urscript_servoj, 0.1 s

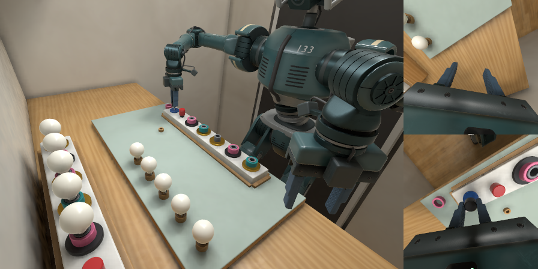R joints 101 86 -106 128 -92 86 -122, 329 -352 916, 0 0 -100, 27 96 0, 27. L joints 116 58 -111 96 -77 90 -99, 470 329 1014, 0 1 -100, -72 69 1, 60. Torso joints 369. Base. Camera 775 403 1287, -54 -66 -52, -80 60 5
servoj([1.7633, 1.4938, -1.8450, 2.2277, -1.6110, 1.5002, -2.1324]) # right
rq_move(193) # right
servoj([2.0318, 1.0168, -1.9453, 1.6698, -1.3369, 1.5777, -1.7228]) # left
rq_move(116) # left
set_torso([0.369])
set_base([0.000, 0.000, 0.0000])

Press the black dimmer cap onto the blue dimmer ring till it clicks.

servoj([1.7511, 1.4889, -1.8508, 2.2213, -1.6215, 1.4855, -2.1334]) # right
rq_move(255) # right
set_base([0.000, 0.000, -0.0001])
